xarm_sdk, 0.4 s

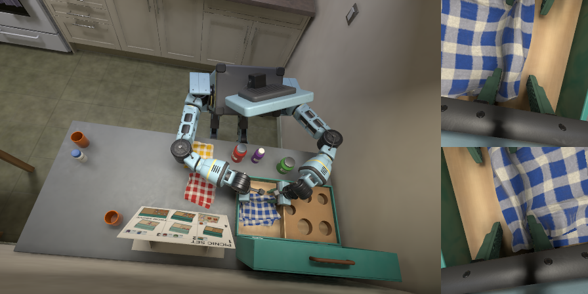R 603 6 28, 7 38 -92, 99 -15 1, 41. L 616 123 28, -4 -39 -92, -99 14 -1, 41. Base. Camera 837 -299 1111, -42 15 -90, 6 99 13
right.set_servo_cartesian([603.5, 5.6, 28.0, 179.3, -22.6, 81.7])
right.set_gripper_position(314)
left.set_servo_cartesian([616.0, 123.0, 28.5, -179.3, -23.0, -98.3])
left.set_gripper_position(316)
base.move(0.0, 0.0, 0.0)

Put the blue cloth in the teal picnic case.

right.set_servo_cartesian([595.9, 6.7, 28.3, 179.3, -22.6, 81.7])
right.set_gripper_position(395)
left.set_servo_cartesian([608.8, 124.4, 28.5, -179.4, -23.0, -98.3])
left.set_gripper_position(396)
base.move(0.0, -0.2, 0.0)
